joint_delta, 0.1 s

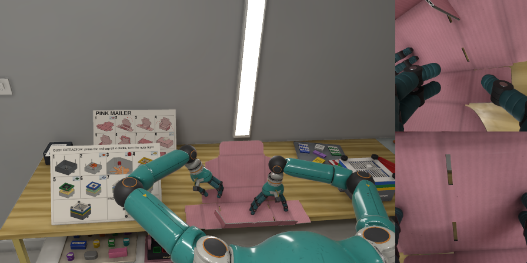R joints 107 53 -70 96 87 -90 -22, 537 -102 16, 1 0 -100, 1 100 0, 126, tips 0 -76 146, 12 74 147, -12 74 147. L joints 115 75 -79 96 116 -65 -73, 566 146 97, 6 -46 -89, 45 80 -39, 45, tips 0 32 145, 12 -30 146, -12 -31 146. Torso joints 344. Base. Camera -447 344 944, 87 -11 -48, -11 -99 3

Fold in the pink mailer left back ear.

R493496494501499503501492t500505503i500500500m500498501 L458472532376544478217501t500500500i500499499m500500500
